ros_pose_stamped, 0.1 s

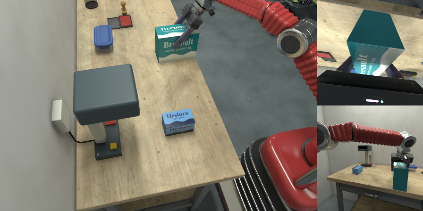R 680 492 111, 0 57 -82, -100 0 0, 89. Camera -203 751 837, 56 -12 -82, -20 -98 0
pose: {position: {x: 0.6805, y: 0.4923, z: 0.1105}, orientation: {x: -0.675, y: 0.674, z: 0.213, w: 0.212}}
gripper: {position: 0.0891}

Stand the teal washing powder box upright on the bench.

pose: {position: {x: 0.6810, y: 0.4923, z: 0.1311}, orientation: {x: -0.675, y: 0.674, z: 0.213, w: 0.212}}
gripper: {position: 0.0810}
